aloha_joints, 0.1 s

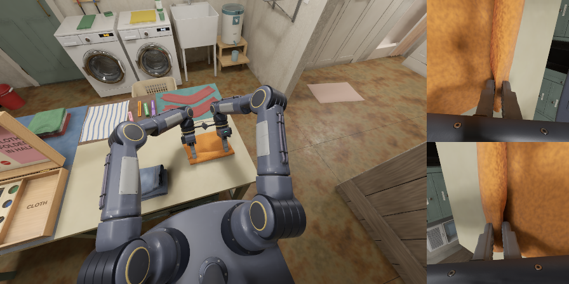R joints 11 66 12 69 -26 91 -73, 440 -207 849, -68 0 -74, 74 0 -68, 11. L joints -9 84 27 50 -25 96 -51, 447 -35 851, -67 0 -74, -74 1 67, 10. Torso joints 554. Base. Head -16 56. Camera 43 -21 1556, 54 -16 -83, -28 -96 0
[-0.153, 1.474, 0.464, 0.876, -0.429, 1.676, -0.885, 0.09, 0.184, 1.159, 0.212, 1.209, -0.462, 1.586, -1.267, 0.10, 0.554, 0.000, 0.000, 0.000, -0.282, 0.971]

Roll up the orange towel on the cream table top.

[-0.156, 1.461, 0.461, 0.898, -0.435, 1.655, -0.877, 0.07, 0.184, 1.132, 0.215, 1.247, -0.468, 1.544, -1.256, 0.08, 0.554, 0.000, 0.000, 0.000, -0.282, 0.971]
